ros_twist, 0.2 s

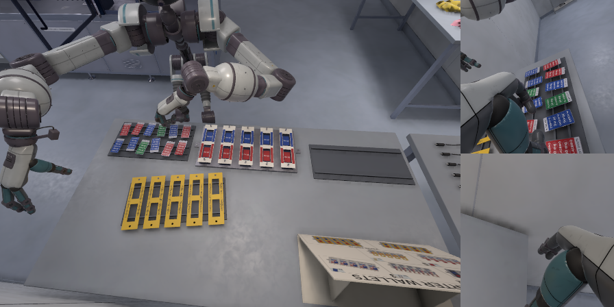R 948 -356 160, -1 0 -100, 86 -51 0, 119, tips 21 -14 152, 30 130 154, 6 130 155. L 645 9 92, 0 -1 -100, -18 98 -1, 20, tips 24 -30 133, 25 -86 135, 9 -54 93. Base. Camera 1284 214 761, -57 2 -82, 8 100 -3

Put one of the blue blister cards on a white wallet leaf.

right_twist: {linear: {x: 0.000, y: 0.000, z: 0.000}, angular: {x: 0.00, y: 0.00, z: 0.00}}
right_gripper: {position: 0.119}
right_thumb: {thumb_x: 0.000, thumb_y: 0.000, thumb_z: 0.000}
right_index: {index_x: 0.000, index_y: 0.000, index_z: 0.000}
right_middle: {middle_x: 0.000, middle_y: 0.000, middle_z: 0.000}
left_twist: {linear: {x: -0.057, y: -0.090, z: -0.075}, angular: {x: -0.01, y: 0.01, z: -0.55}}
left_gripper: {position: 0.020}
left_thumb: {thumb_x: 0.000, thumb_y: 0.000, thumb_z: 0.000}
left_index: {index_x: 0.000, index_y: 0.000, index_z: 0.000}
left_middle: {middle_x: 0.000, middle_y: 0.000, middle_z: 0.000}
cmd_vel: {linear: {x: 0.000, y: 0.000}, angular: {z: 0.00}}
